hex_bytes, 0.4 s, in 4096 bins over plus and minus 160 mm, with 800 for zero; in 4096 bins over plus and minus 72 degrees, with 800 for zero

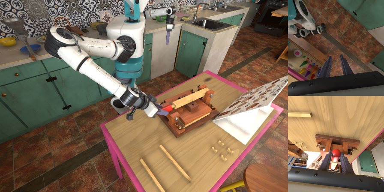R 108 549 482, 63 70 35, -49 0 87, 34. L 226 502 1298, 0 100 0, 11 0 99, 34. Base. Camera 678, 1 68 73, 100 -1 0

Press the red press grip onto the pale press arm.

7AB8038567FD8057FECFE800800800800800800BCC800800800
